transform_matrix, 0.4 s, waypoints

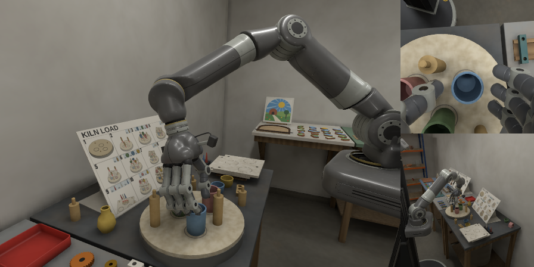R 375 470 135, -34 -4 -94, -21 98 3, 69, tips 0 -47 176, 30 44 178, 0 45 179, -30 44 178. Base. Camera 16 852 441, 65 -72 -24, -74 -68 2
matrix: -0.918 -0.209 -0.337 0.375 -0.206 0.977 -0.044 0.470 0.339 0.030 -0.940 0.135; gripper: 0.069; thumb: 0.000 -0.047 0.176; index: 0.030 0.044 0.178; middle: 0.000 0.045 0.179; ring: -0.030 0.044 0.178
base: 0.000 0.000 0.000

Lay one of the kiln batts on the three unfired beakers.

matrix: -0.918 -0.209 -0.338 0.376 -0.206 0.977 -0.045 0.471 0.340 0.028 -0.940 0.197; gripper: 0.071; thumb: 0.000 -0.048 0.176; index: 0.030 0.046 0.178; middle: 0.000 0.046 0.179; ring: -0.030 0.046 0.178
